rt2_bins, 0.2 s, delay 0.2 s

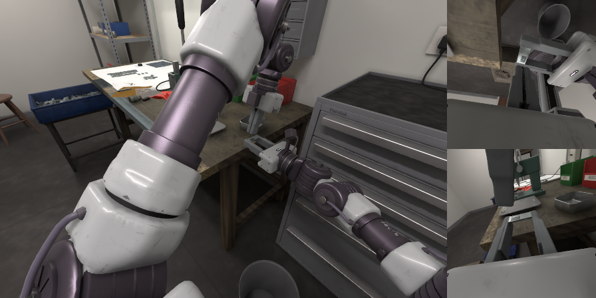R 535 416 91, 7 100 0, 100 -7 0, 36. L 519 404 123, -29 2 -96, -7 -100 0, 2. Camera 113 69 440, 54 61 -58, 75 -66 0

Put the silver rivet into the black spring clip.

0 128 128 128 128 128 128 252 127 128 121 128 128 128 254
